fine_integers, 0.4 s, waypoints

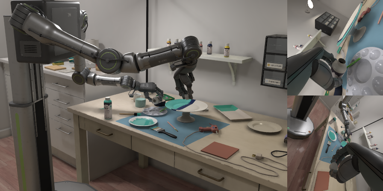R 792 -121 309, 31 13 -94, -63 77 -10, 20, tips 18 36 148, 30 74 149, 8 75 148, -12 52 67, -26 50 60. L 506 539 78, 36 50 -79, -90 -3 -43, 40, tips 19 -23 148, 29 -80 149, 7 -81 150, -12 -51 66, -26 -50 60. Camera 945 -1460 682, -25 93 -27, 97 26 0
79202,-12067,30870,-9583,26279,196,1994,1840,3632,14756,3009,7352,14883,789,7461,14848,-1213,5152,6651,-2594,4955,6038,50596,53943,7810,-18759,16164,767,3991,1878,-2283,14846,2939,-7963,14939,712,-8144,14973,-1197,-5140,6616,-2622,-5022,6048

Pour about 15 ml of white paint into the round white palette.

79197,-12036,30880,-9580,26275,211,513,2440,7432,13056,2547,5323,14096,657,5563,13947,-1254,5119,6684,-2542,4953,6045,50578,53954,7842,-18757,16164,772,2514,2260,-7086,13215,2571,-5621,14147,619,-5693,13962,-1213,-5173,6587,-2538,-4945,6109
